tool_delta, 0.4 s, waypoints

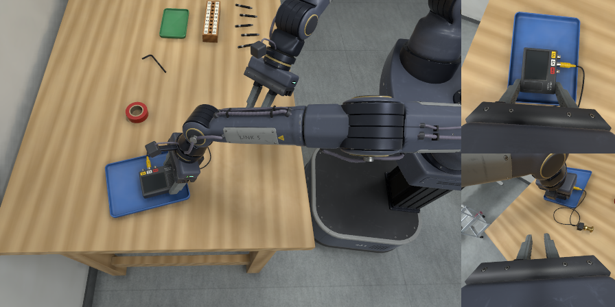R 72 618 432, -35 76 -55, -73 14 66, 24. L -133 749 325, -41 90 -12, -27 0 96, 69. Camera 775, 2 89 46, 100 -3 0

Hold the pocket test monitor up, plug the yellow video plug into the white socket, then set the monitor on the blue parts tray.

R500500500 L500500502500500500516
